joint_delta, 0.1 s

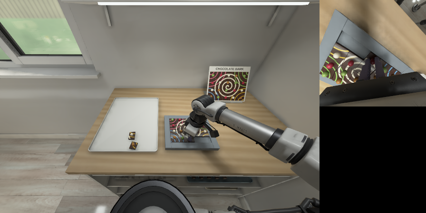R joints 103 107 -89 131 -76 80 -16, 529 -215 45, 0 0 -100, -67 74 0, 13. Torso joints 595. Base. Head -8 42. Camera 253 -12 533, 74 -10 -67, -14 -99 0

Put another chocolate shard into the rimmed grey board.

R500500499500499499504512 B500500500
